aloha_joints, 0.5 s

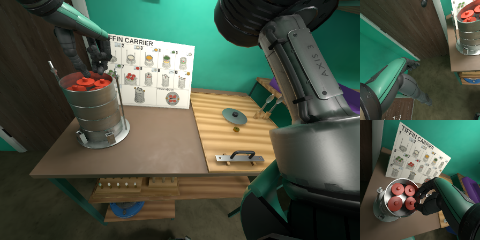R joints 142 14 -108 80 93 -105 111, 571 -68 242, -1 1 -100, 57 -82 -1, 16, tips 15 31 124, 24 63 126, 6 62 125, -10 40 66, -22 39 60. L joints 104 72 -52 127 82 -98 51, 458 244 246, 0 0 -100, -100 0 0, 96, tips 15 12 123, 21 -106 124, 4 -106 125, -13 -107 122, -28 -104 102. Torso joints 149. Base. Head -35 29. Camera 185 -52 394, 57 -50 -65, -56 -82 15
[1.808, 1.257, -0.908, 2.215, 1.432, -1.705, 0.884, 1.00, 0.015, 0.012, 0.123, 0.021, -0.106, 0.124, 0.004, -0.106, 0.125, -0.013, -0.107, 0.122, -0.028, -0.104, 0.102, 2.474, 0.245, -1.886, 1.401, 1.628, -1.830, 1.939, 0.17, 0.015, 0.031, 0.124, 0.024, 0.063, 0.126, 0.006, 0.062, 0.125, -0.010, 0.040, 0.066, -0.022, 0.039, 0.060, 0.149, 0.000, 0.000, 0.000, -0.613, 0.513]

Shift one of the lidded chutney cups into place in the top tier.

[1.808, 1.256, -0.908, 2.215, 1.432, -1.705, 0.884, 1.00, 0.015, 0.012, 0.123, 0.021, -0.106, 0.124, 0.004, -0.106, 0.125, -0.013, -0.107, 0.122, -0.028, -0.104, 0.102, 2.435, 0.263, -1.895, 1.471, 1.605, -1.801, 2.003, 0.17, 0.015, 0.031, 0.124, 0.024, 0.063, 0.126, 0.006, 0.062, 0.125, -0.010, 0.040, 0.066, -0.021, 0.040, 0.059, 0.149, 0.000, 0.000, 0.000, -0.611, 0.513]
